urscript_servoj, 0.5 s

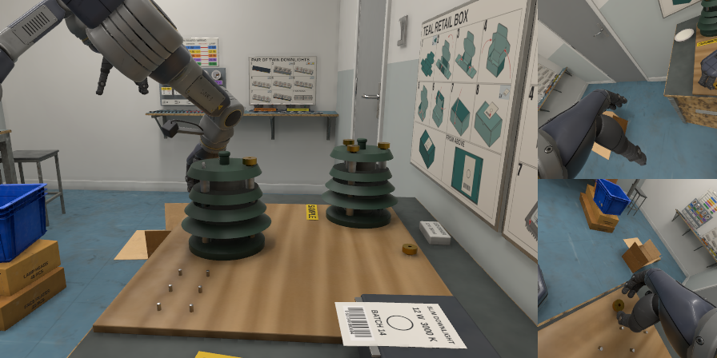R joints 14 43 -75 43 85 -46 -71, 501 -1 53, 0 -1 -100, 15 99 -1, 34, tips 14 23 124, 24 71 125, 7 71 125, -10 40 66, -21 39 60. L joints 18 9 0 119 11 -92 -14, 436 274 289, 0 0 -100, -100 0 0, 96, tips 15 12 123, 21 -106 124, 4 -106 125, -13 -107 122, -28 -104 102. Torso joints 758. Base. Camera 67 -813 321, 60 76 -25, 79 -62 0
servoj([0.2426, 0.7480, -1.3103, 0.7502, 1.4774, -0.8045, -1.2396]) # right
rq_move(166) # right
set_thumb([0.014, 0.023, 0.124]) # right
set_index([0.024, 0.071, 0.125]) # right
set_middle([0.007, 0.071, 0.125]) # right
set_ring([-0.010, 0.040, 0.066]) # right
set_little([-0.021, 0.039, 0.060]) # right
servoj([0.3097, 0.1523, 0.0077, 2.0717, 0.1875, -1.6014, -0.2518]) # left
rq_move(0) # left
set_thumb([0.015, 0.012, 0.123]) # left
set_index([0.021, -0.106, 0.124]) # left
set_middle([0.004, -0.106, 0.125]) # left
set_ring([-0.013, -0.107, 0.122]) # left
set_little([-0.028, -0.104, 0.102]) # left
set_torso([0.758])
set_base([0.000, 0.000, 0.0000])

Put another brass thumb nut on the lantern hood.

servoj([0.2390, 0.7438, -1.3051, 0.7418, 1.4807, -0.7982, -1.2506]) # right
set_thumb([0.015, 0.023, 0.124]) # right
set_little([-0.021, 0.039, 0.059]) # right
servoj([0.3097, 0.1525, 0.0078, 2.0708, 0.1880, -1.6013, -0.2518]) # left
